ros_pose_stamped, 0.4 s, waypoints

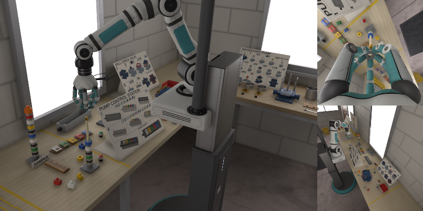R 386 401 1129, 0 0 -100, -2 100 0, 25, tips 0 -20 146, 19 -6 146, 12 16 146, -12 17 146, -19 -6 146. Base. Camera -506 1332 1744, 44 -79 -43, -86 -51 4
pose: {position: {x: 0.3855, y: 0.4013, z: 1.1293}, orientation: {x: 0.010, y: -1.000, z: 0.000, w: 0.001}}
gripper: {position: 0.0247}
thumb: {thumb_x: 0.0000, thumb_y: -0.0197, thumb_z: 0.1460}
index: {index_x: 0.0195, index_y: -0.0061, index_z: 0.1465}
middle: {middle_x: 0.0120, middle_y: 0.0162, middle_z: 0.1464}
ring: {ring_x: -0.0122, ring_y: 0.0173, ring_z: 0.1463}
little: {little_x: -0.0189, little_y: -0.0058, little_z: 0.1463}
base: {forward: 0.0000, left: 0.0000, turn_left: 0.000}

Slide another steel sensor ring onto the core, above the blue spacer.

pose: {position: {x: 0.3872, y: 0.4076, z: 1.1253}, orientation: {x: 0.010, y: -1.000, z: -0.002, w: 0.001}}
gripper: {position: 0.0097}
thumb: {thumb_x: 0.0000, thumb_y: -0.0048, thumb_z: 0.1377}
index: {index_x: -0.0016, index_y: 0.0041, index_z: 0.1330}
middle: {middle_x: -0.0013, middle_y: -0.0026, middle_z: 0.1324}
ring: {ring_x: 0.0032, ring_y: 0.0009, ring_z: 0.1333}
little: {little_x: 0.0028, little_y: -0.0009, little_z: 0.1333}
base: {forward: 0.0002, left: -0.0001, turn_left: 0.000}
